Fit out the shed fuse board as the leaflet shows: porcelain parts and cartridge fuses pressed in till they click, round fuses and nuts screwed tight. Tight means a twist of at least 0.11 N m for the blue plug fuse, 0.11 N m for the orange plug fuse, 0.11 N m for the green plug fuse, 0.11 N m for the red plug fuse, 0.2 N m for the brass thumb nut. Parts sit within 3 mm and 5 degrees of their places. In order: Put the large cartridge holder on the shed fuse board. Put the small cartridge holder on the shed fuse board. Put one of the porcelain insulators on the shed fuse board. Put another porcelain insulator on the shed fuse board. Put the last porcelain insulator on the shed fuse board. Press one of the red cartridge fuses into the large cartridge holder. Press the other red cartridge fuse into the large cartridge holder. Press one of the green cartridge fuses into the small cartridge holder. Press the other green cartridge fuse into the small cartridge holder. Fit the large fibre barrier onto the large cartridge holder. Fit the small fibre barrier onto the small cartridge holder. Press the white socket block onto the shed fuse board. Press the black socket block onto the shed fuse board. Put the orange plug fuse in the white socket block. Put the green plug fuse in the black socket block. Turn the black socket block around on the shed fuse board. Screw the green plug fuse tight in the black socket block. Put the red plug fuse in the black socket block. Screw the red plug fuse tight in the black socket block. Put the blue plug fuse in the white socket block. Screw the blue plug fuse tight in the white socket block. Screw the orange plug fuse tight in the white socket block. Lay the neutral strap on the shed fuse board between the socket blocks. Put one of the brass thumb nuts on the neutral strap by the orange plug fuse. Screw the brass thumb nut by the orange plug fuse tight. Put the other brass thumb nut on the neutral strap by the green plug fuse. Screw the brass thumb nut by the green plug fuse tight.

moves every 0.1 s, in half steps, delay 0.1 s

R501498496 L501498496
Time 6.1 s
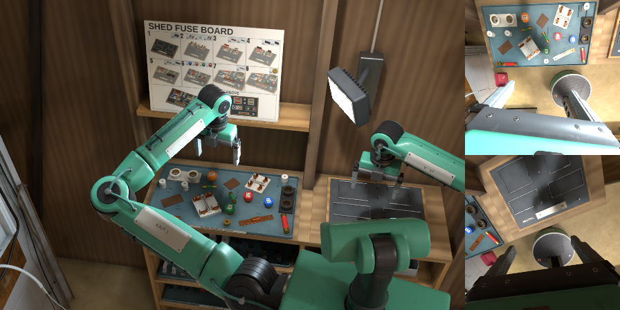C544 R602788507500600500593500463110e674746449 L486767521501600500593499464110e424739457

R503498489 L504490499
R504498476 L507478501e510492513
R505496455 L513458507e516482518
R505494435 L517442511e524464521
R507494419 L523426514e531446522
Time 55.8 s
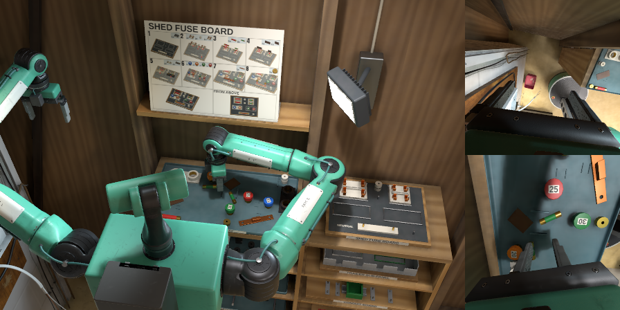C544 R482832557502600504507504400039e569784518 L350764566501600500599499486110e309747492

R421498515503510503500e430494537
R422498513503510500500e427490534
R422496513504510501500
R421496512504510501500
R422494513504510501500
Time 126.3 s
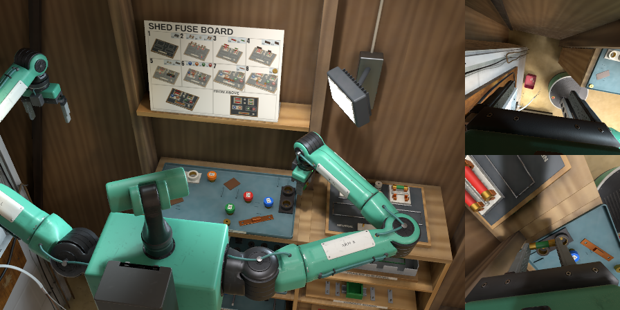C544 R559823544501599515441512420050e611785460 L350764566501600500599499486110e308746491

R589498490507534504500
R582498491506532503500
R588498494504532504500
R598500495504536507500
R613500497504542507500
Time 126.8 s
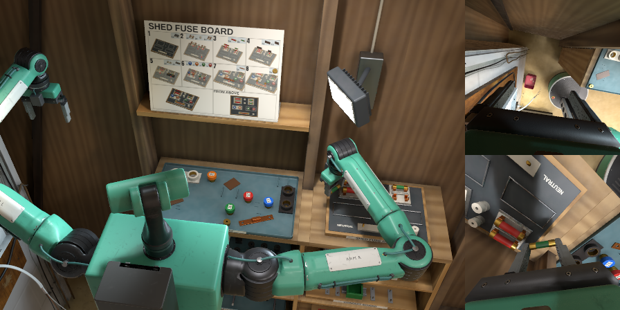C544 R584823542502598520419513443050e614786444 L350764566501600500599499486110e309746491

R626500498504546507500
R630498499503548508500
R629500501503548508500
R623502504504546507500
R617506506506542506500
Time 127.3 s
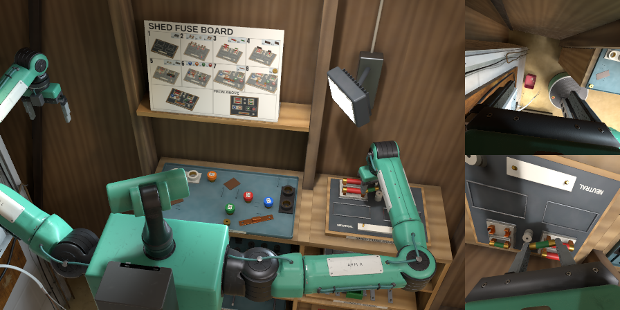C544 R616823542502598521402506481050e615787438 L350764566501600500599499486110e309746491

R600512506506538506500e499498516
R579520505506532506500e499498516
R550526507504524504500e500500514
R525526506503516503500e501504513
R509516503501508501500e500504508
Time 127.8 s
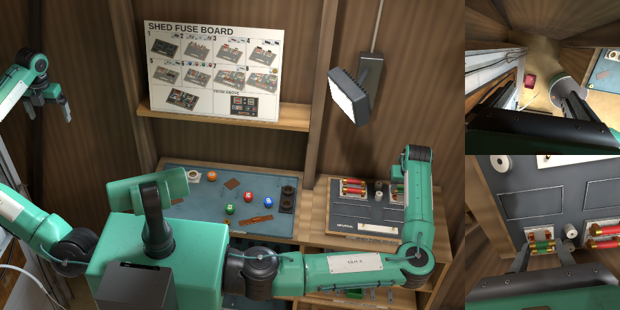C544 R640828544503597525401499513050e614787441 L350764566501600500599500486110e308746491

Re500502506
hold
hold
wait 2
R497498500
R494496500
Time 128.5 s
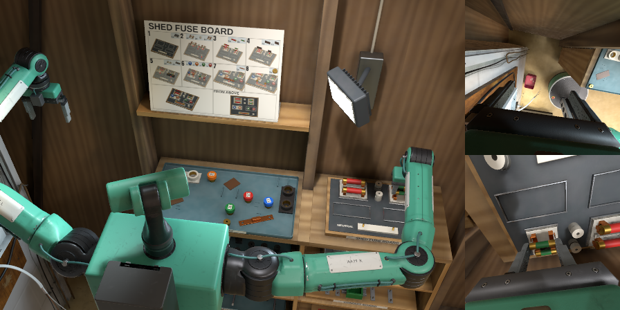C544 R642830544503597525401499517050e614788441 L350764566501600500599500486110e308746491

hold
hold
hold
R500504497
R500510497
R500514497
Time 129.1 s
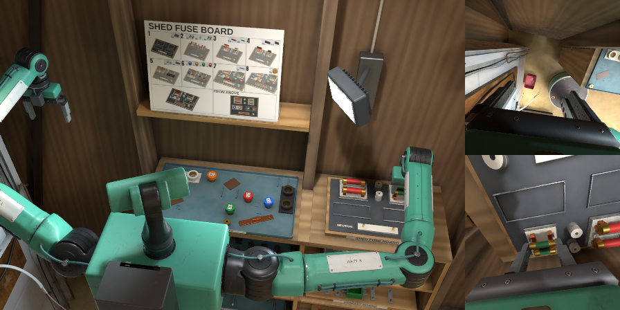C544 R641831544503597525401499517050e614788441 L350764566501600500599500486110e308746491

R499512499
R499512499
R499516499
R499520499
R499526499
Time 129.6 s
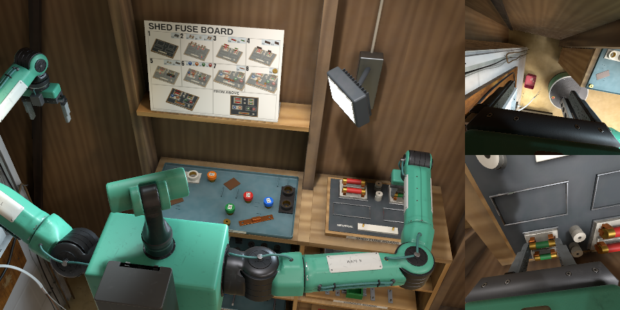C544 R641834544503597526401499517050e614788441 L350764566501600500599499486110e308746491

hold
hold
R500508497
R500500497
R499498499
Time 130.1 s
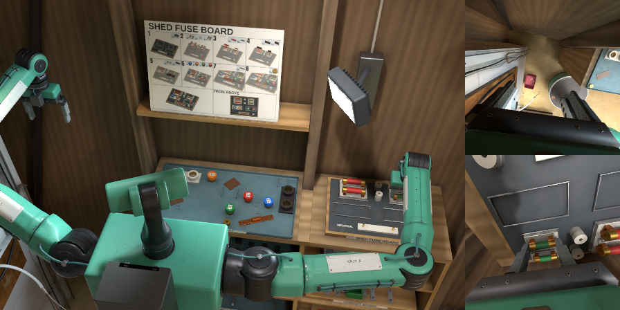C544 R641835544503597526401499517050e614789440 L350764566501600500599499486110e309746491

hold
hold
hold
R499498499500500500510
R499498499500500500505
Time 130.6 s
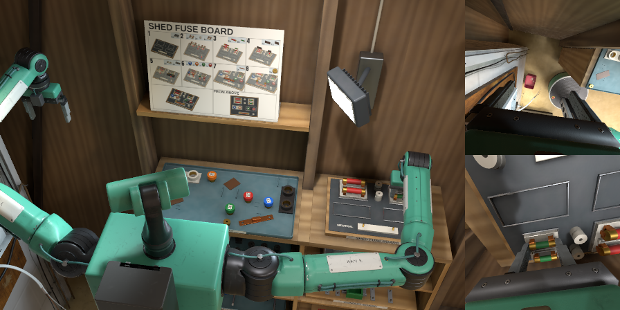C544 R641835544503597525401499517050e614789441 L350764566501600500599500486110e308746491

hold
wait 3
R499496499
R497482494
R491464492500500500512
R466456492503496500500
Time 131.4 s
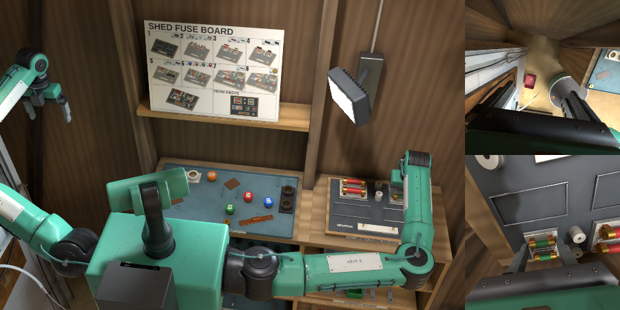C544 R641833544503597525401499517055e614788441 L350764566501600500599500486110e308746491

R432460498504492501525
R401472501506490503500
R383486502506490503500
R374496502506490503500
R373498501506488503500
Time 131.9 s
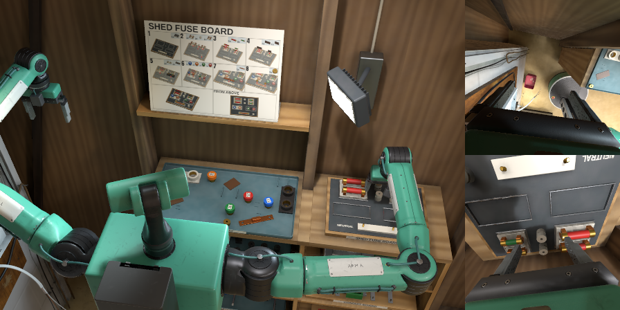C544 R619826544500596529400497509086e615788436 L350764566501600500599500486110e308746491

R371498502506488503500
R371498502506488503500
R371498502506488503500e500496520 Le503500503
R371498502506488503500
R374498502506488503500
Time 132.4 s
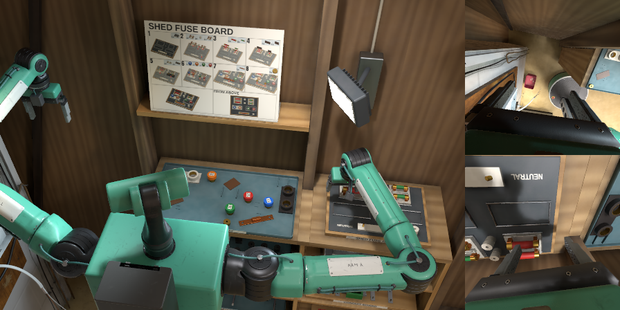C544 R586826545496594534400496499086e615788437 L350764566501600500599500486110e309746491

R380500502506490503500
R390498503506490503500
R395498501506490503500
R393498501506490503500e493498555
R384498501506490503500e490496567
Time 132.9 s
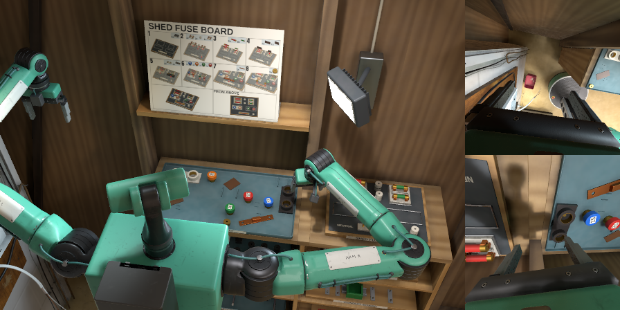C544 R556826545491592538401495490086e614788447 L350764566501600500599499486110e309746491

R377498502507490501500e485498581
R374500502507490501500e476502589
R374498502507490501500e471500598
R377498502507490501500e461496602
R374498502507488501500e454496606
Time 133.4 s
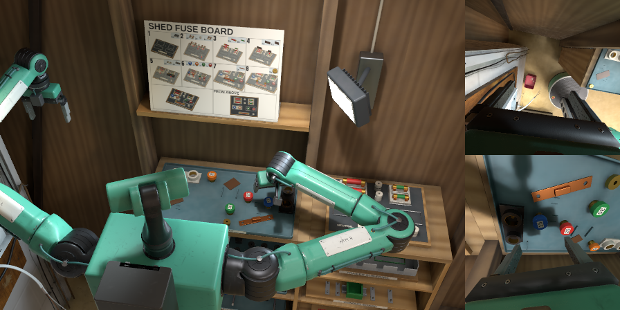C544 R524826546487590542402495481086e609787468 L350764566501600500599499486110e309746491

R374498502507488501500e441498611
R374498502507490501500e433498611
R373498501507490501500
R376498501507490501500
R376498501507490501500
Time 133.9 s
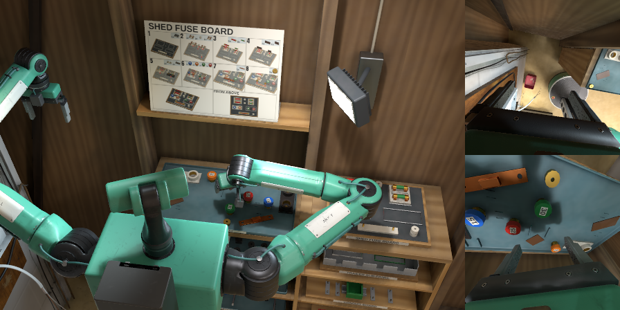C544 R490826547483587546404496471086e592786497 L350764566501600500599499486110e309746491

R376498501508490500500e397494593
R376498501508490500500e394492584
R381502501507490501500e393500571
R390510501507492501500e399510560
R411522499507494501500e414518544
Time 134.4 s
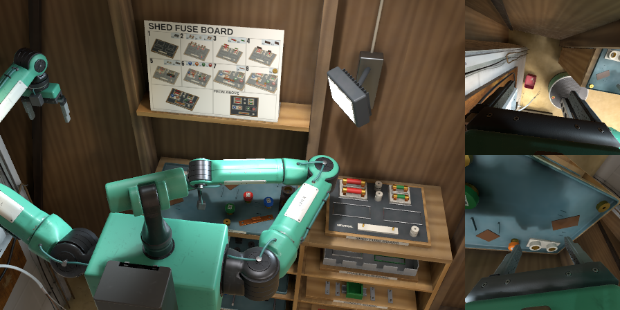C544 R458827548479584550407499463086e565785521 L350764566501600500599499486110e309746491

R431532499507494501500e435518531
R455532500e458520517 Le501500501
R473528499503496500500
R489516497
hold
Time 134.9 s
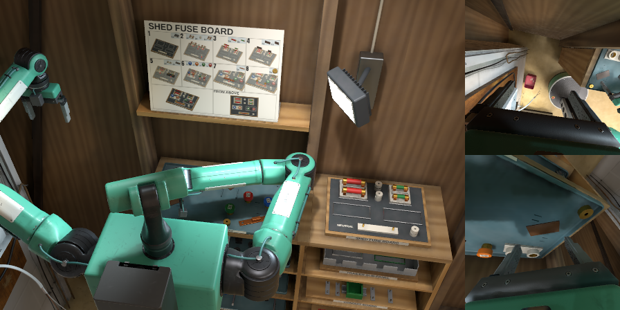C544 R444834548477582552409500459086e549790528 L350764566501600500599499486110e309746491

hold
hold
hold
R503498497
R506500497
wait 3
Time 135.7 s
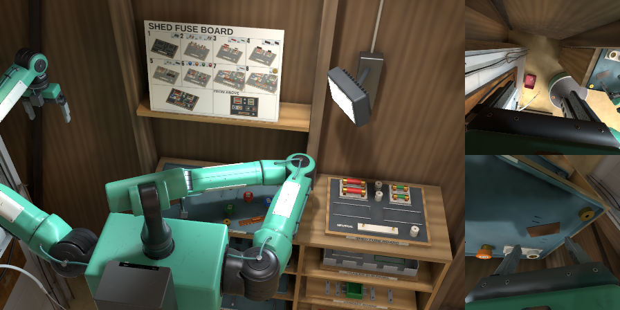C544 R444835548477582552409500459086e549790528 L350764566501600500599499486110e309746491

R494506497
R489518497
R491532497500502503500
R497538497
R501534499
R501524499
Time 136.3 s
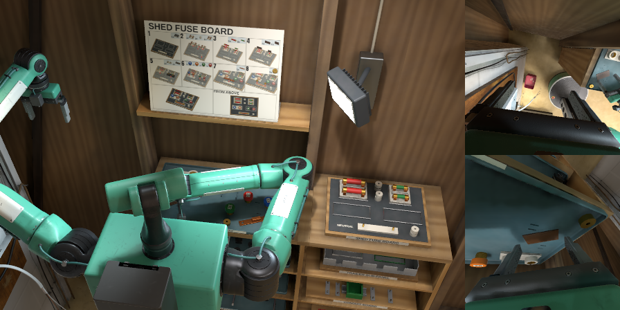C544 R442841548476582552408499460086e548795529 L350764566501600500599499486110e309746491

R500512497
hold
R501500499500500500460
R501500499500500500460
R501500499500500500460
hold
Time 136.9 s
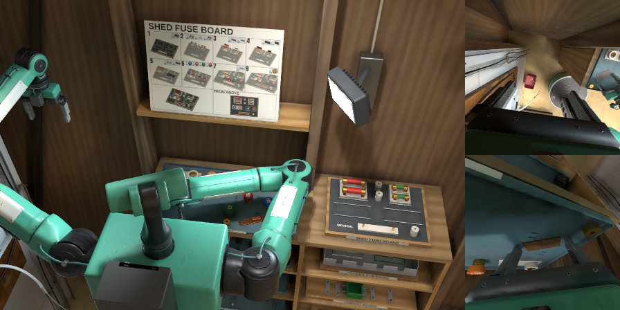C544 R442844548477582553408500460086e548797529 L350764566501600500599499486110e309746491

R501500499500500500460
R501500499500500500490
R501500499499500501490
R501500499499500501490
R501500499500500500500
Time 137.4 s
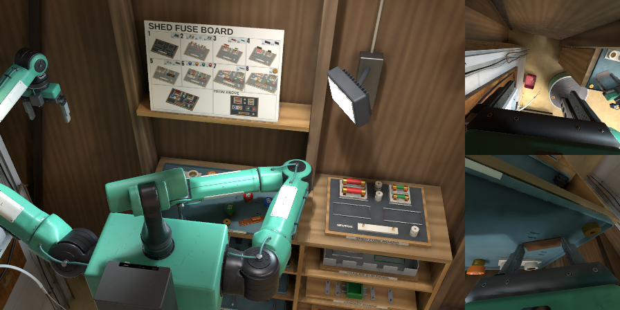C544 R442844548476582552409499460074e548797528 L350764566501600500599499486110e309746491

hold
hold
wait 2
R503482497503496497500
R504460499506490491500
R511432500508480483500e503434503
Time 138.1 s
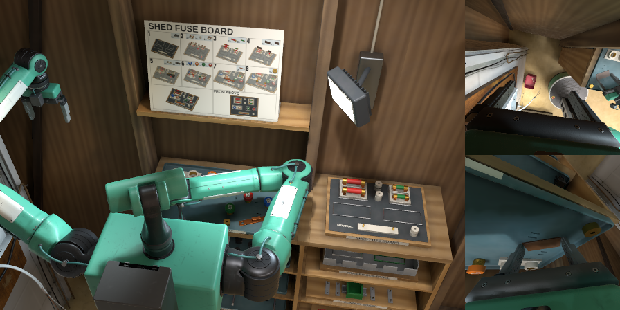C544 R442843548477582553409501459074e548796529 L350764566501600500599499486110e309746491

R521416498513472476500e508414497
R551410500517466469500e535406481 Le500504506
R581416501518462465500
R609440504517460460500
R623466504517462460500
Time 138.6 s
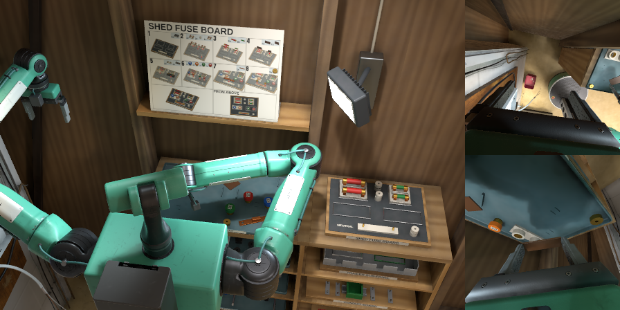C544 R452824548481580557426527439074e555776525 L350764566501600500599499486110e308747492

R630488502517462460500e610468423
R630496502515462459500
R632498503514462457500
R633500502514462457500
R633500502512464456500e594502391
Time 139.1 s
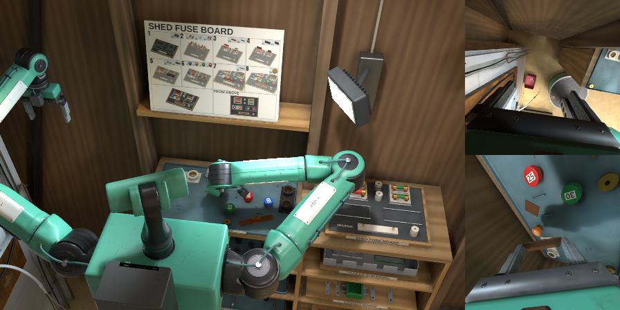C544 R485819550489576564466557425074e583768504 L350764566501600500599499486110e308747492

R632498501512464456500e586502382
R632498501511464455500e576510378
R633500502511464455500e566520374
R632500503510466453500
R630498502508466455500
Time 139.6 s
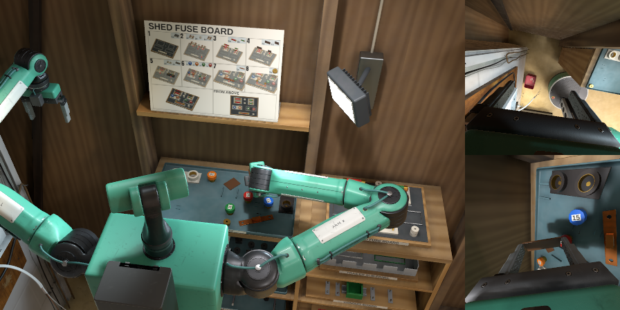C544 R520819551496572569517569429074e605770473 L350764566501600500599499486110e308747492

R632498501508466455500
R632498501510466453500
R626500501507468453500
R619500502505472455500
R605498502505474460500
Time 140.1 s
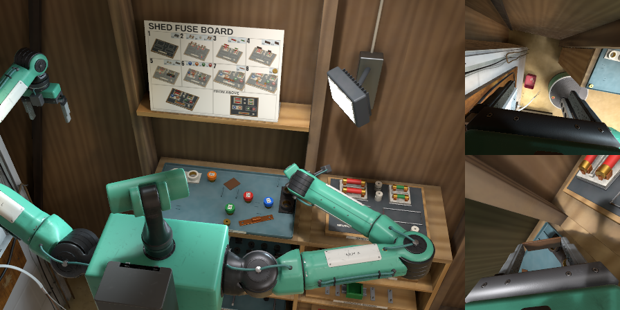C544 R554819552503566575563557447074e614781441 L350764566501600500599499486110e309747492

R593498502505478463500
R586498501503480466500
R585500502503480466500
R593500505503478463500
R600504506503478460500
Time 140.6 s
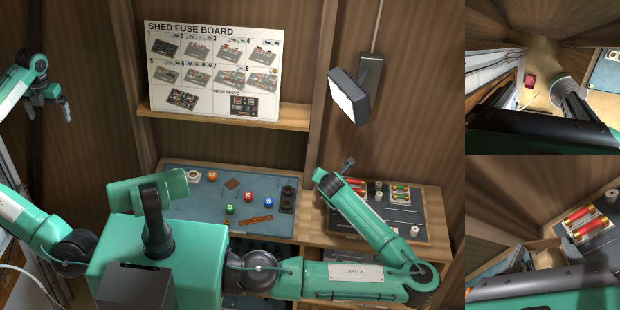C544 R579820553508562578587533465074e614788425 L350764566501600500599499486110e309747492

R595508507501478462500
R579512505503482466500
R555516504503486475500
R531520503500492483500
R511514500499496490500
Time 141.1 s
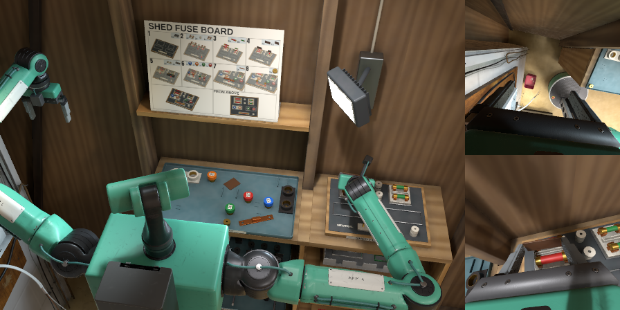C544 R601823555512557581598505481074e613790419 L350764566501600500599499486110e309747492

hold
hold
hold
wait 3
R497496500
hold
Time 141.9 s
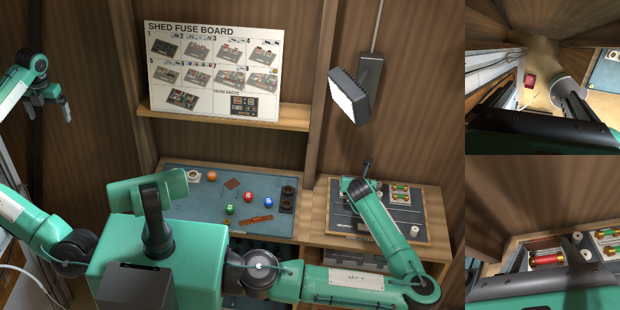C544 R602825555513557581599501483074e613790419 L350764566501600500599499486110e309747492

R499498499
hold
R500500497
R501506496
R503512494
R503516497
R501516499
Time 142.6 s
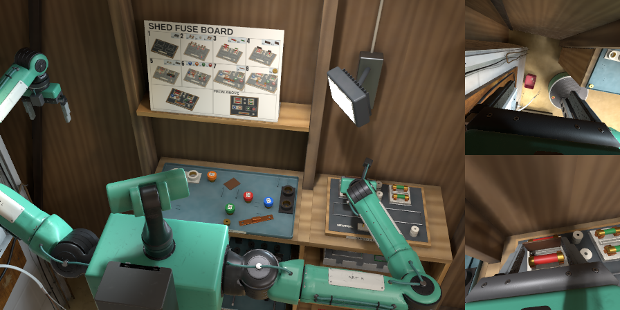C544 R603826555513557581599501483074e613790419 L350764566501600500599499486110e309747492

R499514499
R499512499
R499512499
R500514497
hold
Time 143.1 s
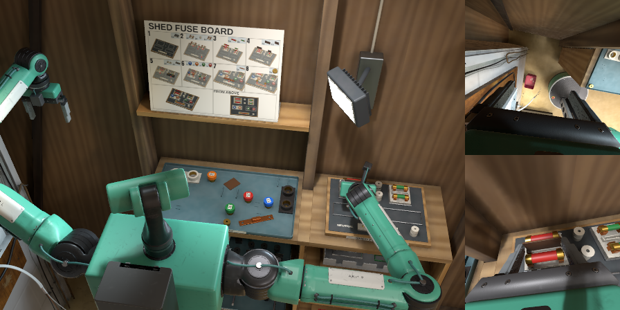C544 R603830555513557581599501483074e613790419 L350764566501600500599499486110e309747492

R499502499
R499502499500498500500
hold
hold
R500500497
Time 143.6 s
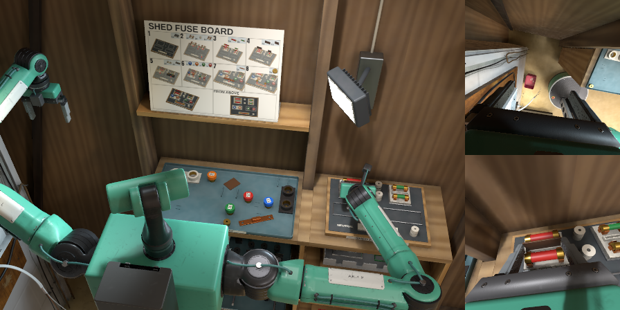C544 R603831555513556582599501484074e613790419 L350764566501600500599499486110e309747492

R500500497499500501510
hold
hold
hold
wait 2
R499496496
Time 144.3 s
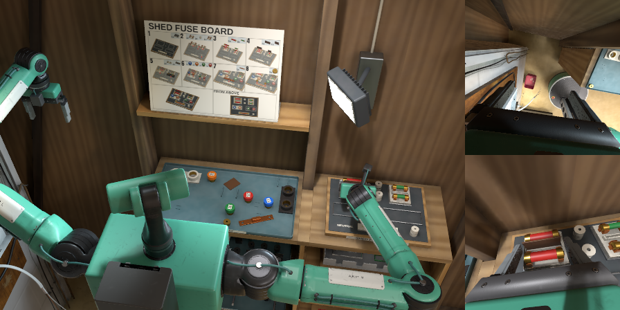C544 R603831555513557581599501484084e613790419 L350764566501600500599500486110e309747492

R496488484
R490478473499500499492
R463474478494494497500
R431478493490484496480
R401486506487478496500
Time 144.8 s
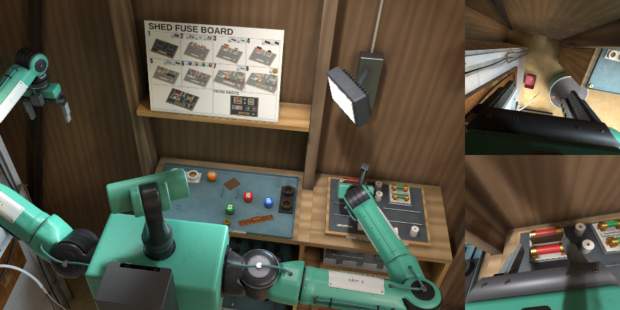C544 R598827551511559580599500487066e613791416 L350764565501600500599500486110e309747492

R385492508484476496500
R377496508484474496500
R378496509487472496500
R388498508489474497500
R401498506490476499500e500476568 Le501498501
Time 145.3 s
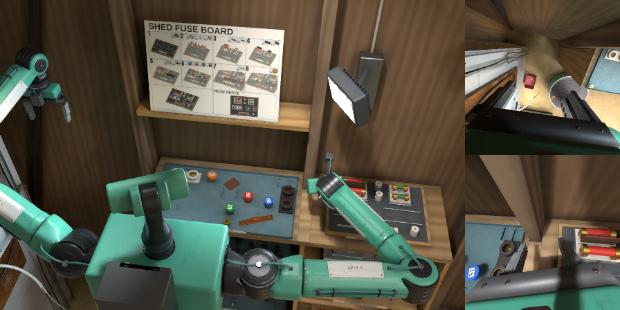C544 R568826554496568573599495510062e614787430 L350764566501600500599500486110e309747492

R414498508492478500500
R424496509493482499500
R424500509493482499500
R418498512494480500500
R404500518494476500500e484474585
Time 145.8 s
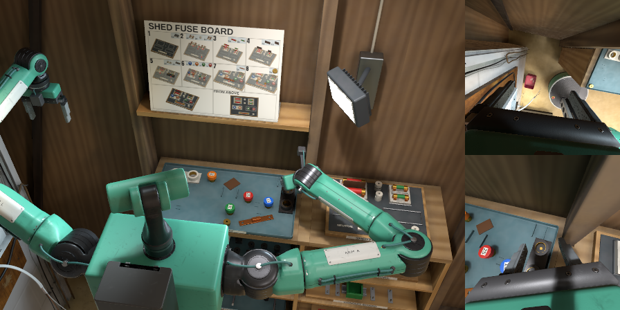C544 R546826556484573566596495528062e614782446 L350764566501600500599500486110e309747492

R388498522494474500500e477468598
R380498525494472500500e468468606
R383500525496472501500
R387502523497472503500
R395512520497474503500
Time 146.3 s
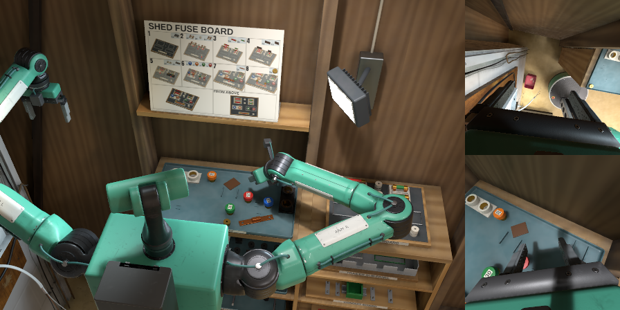C544 R516826563469576557586497551062e607775471 L350764566501600500599499486110e309747492

R415522517497478503500
R434530513499484504500e468506558
R458532509500488503500
R475526506501492501500
R490516501
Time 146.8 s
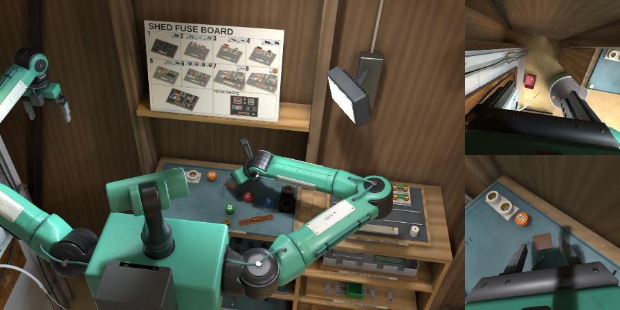C544 R498833567459577549577500564062e598775489 L350764566501600500599499486110e308747492

hold
hold
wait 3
R503500497
hold
hold
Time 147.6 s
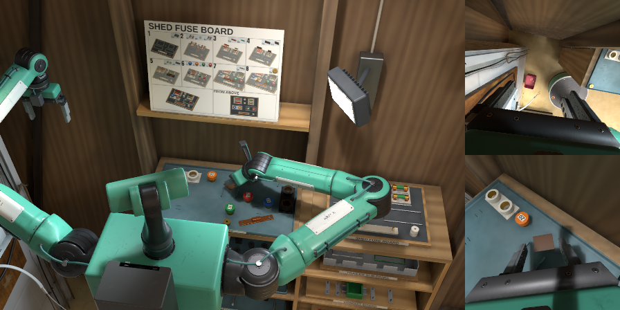C544 R497835567459577550577500564062e597777490 L350764566501600500599499486110e308747491

hold
R496506504499498501500
R492516509
R493528507
R497536500
R500534497
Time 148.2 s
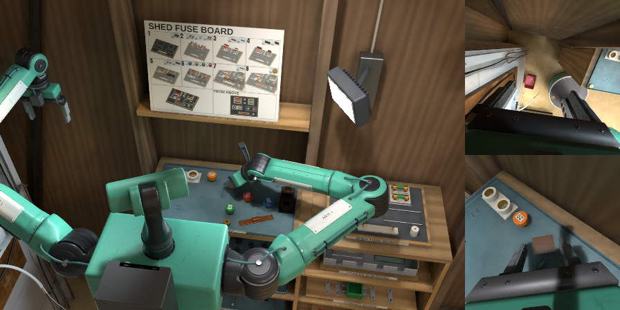C544 R496839569458577549576501565062e596778492 L350764566501600500599499486110e308747492

R500524497
R501512499
hold
R501500499
R501500499500500500460
R501500499500500500460
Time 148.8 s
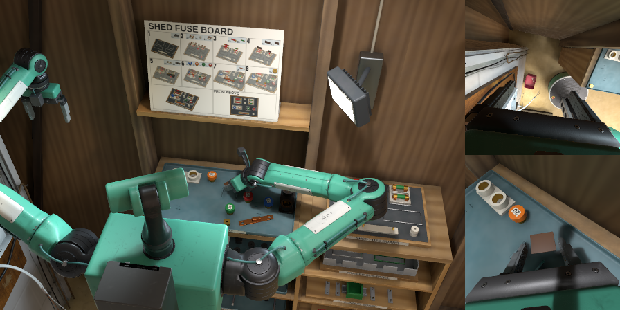C544 R496844569458577549576500565062e596781493 L350764566501600500599499486110e308747492

R501500499500500500460
R501500499500500500490
R500500497500500500490
R500500497500500500490
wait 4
R500488497497506503500
R499472496494512506500
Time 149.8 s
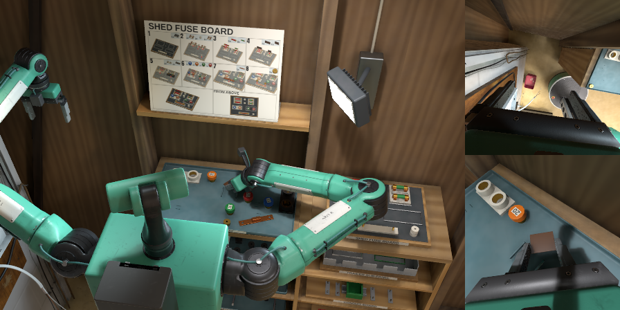C544 R496844569458576549576500565049e596781493 L350764566501600500599499486110e308747492

R500452492492522511500e503482494
R501442487487532516500e501472493
R511432483485540518500e507476484
R524428481482546521500e514480474
R541434481482548521500e522482463
